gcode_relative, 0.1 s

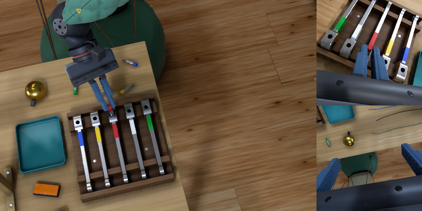R 577 -280 270, 0 0 -100, 0 -100 0, 110. L 659 2 80, 71 18 -68, 24 -97 0, 8. Camera 1170 48 1071, -43 6 -90, 22 97 -4

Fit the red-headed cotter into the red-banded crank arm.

T2 G91 G1 X-0.1 Y0.0 Z-2.8 A0.0 B0.0 C0.0 S0.0
